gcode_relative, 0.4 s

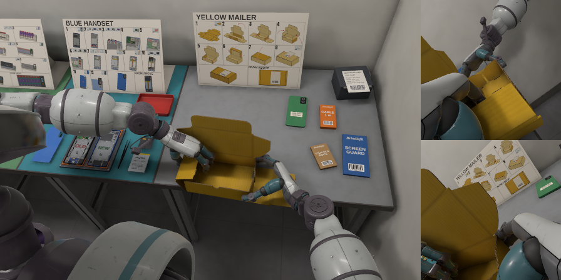R 564 -223 40, -6 94 -33, 100 7 0, 119, tips 21 -19 148, 30 129 151, 6 129 154. L 565 -35 35, 1 -16 -99, -6 99 -16, 57, tips 21 -18 153, 30 -95 155, 6 -94 154. Base. Camera 22 -358 986, 55 25 -79, 29 -95 -10

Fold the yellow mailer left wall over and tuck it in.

T1 G91 G1 X0.0 Y0.0 Z0.0 A0.0 B0.0 C0.0 S112.7
T2 G91 G1 X0.3 Y-3.1 Z2.3 A-1.2 B-0.3 C0.0 S69.8
T2 M100 (thumb) 0.4 5.0 0.0
T2 M100 (index) 0.1 -3.4 0.0
T2 M100 (middle) -0.1 -3.6 0.1
